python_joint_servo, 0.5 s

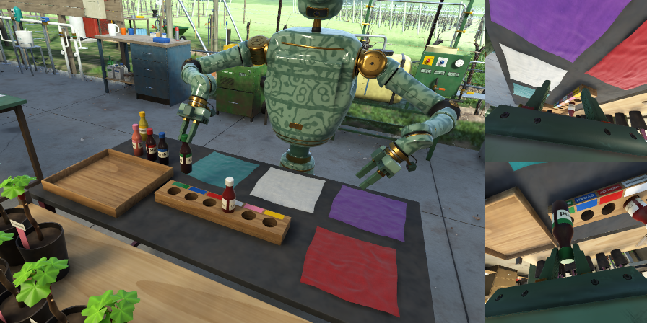R joints 63 56 -66 109 70 -85 80, 551 -295 213, 56 -3 -83, 5 100 0, 26. L joints 18 67 -23 107 117 -80 -33, 413 315 161, 16 -55 -82, 96 28 0, 59. Torso joints 391. Base. Camera 1360 300 666, -80 -36 -48, -44 90 5
right.servo_j([1.102, 0.986, -1.148, 1.905, 1.226, -1.488, 1.395])
right.gripper.move(0.026)
left.servo_j([0.317, 1.162, -0.395, 1.865, 2.038, -1.400, -0.567])
left.gripper.move(0.059)
torso.move(0.391)
base.move(0.000, 0.000, 0.000)

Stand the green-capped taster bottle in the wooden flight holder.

right.servo_j([1.160, 0.769, -1.127, 1.494, 1.220, -1.343, 1.075])
right.gripper.move(0.019)
left.servo_j([0.314, 1.163, -0.393, 1.866, 2.039, -1.398, -0.569])
